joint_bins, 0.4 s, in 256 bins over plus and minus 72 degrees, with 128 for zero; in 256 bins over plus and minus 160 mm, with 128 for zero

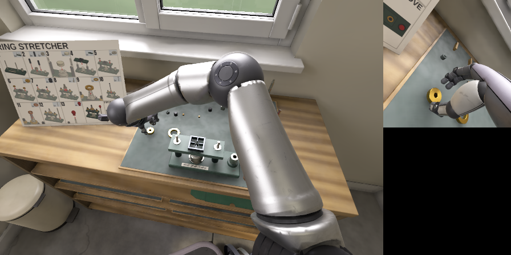R joints 116 9 49 89 84 71 -62, 557 -22 844, 0 0 -100, 76 -64 0, 37, tips 13 15 105, 20 64 106, 5 64 105, -8 34 55. Torso joints 682. Base. Head -20 51. Camera 122 -27 1348, 59 -21 -78, -34 -94 0

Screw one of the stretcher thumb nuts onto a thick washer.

127 128 127 128 127 127 129 127 128 128 128 128 128 128 128 128 128 128 128 128 128 128 128 128 128 128
